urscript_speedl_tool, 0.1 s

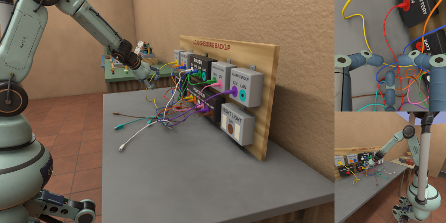R -78 278 1139, 48 72 50, 81 -15 -56, 26, tips 0 -21 133, 18 10 133, -18 10 133. Base. Camera 424, -1 35 93, 100 4 0

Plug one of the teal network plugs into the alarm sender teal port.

speedl(in_tool([-0.072, 0.081, -0.007, -0.58, -0.26, 0.51]), a=5)
rq_move(208)
set_thumb([0.000, 0.000, 0.000])
set_index([0.000, 0.000, 0.000])
set_middle([0.000, 0.000, 0.000])
set_base([0.000, 0.000, 0.00])
